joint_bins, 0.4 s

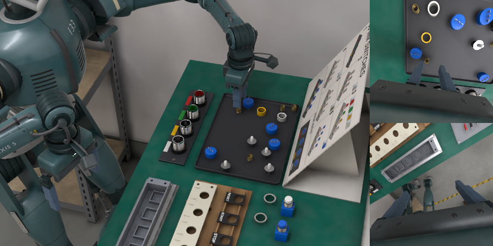R joints 107 59 -84 116 108 -104 60, 379 -243 240, 0 0 -100, 0 -100 0, 110. L joints 65 67 -66 107 81 -93 50, 430 342 67, 0 0 -100, 21 -98 0, 36. Torso joints 388. Base. Camera 1076 -783 1195, -44 58 -68, 82 57 -4

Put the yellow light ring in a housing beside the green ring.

128 128 128 128 128 128 128 255 133 113 130 82 123 127 96 84 128 128 128 128
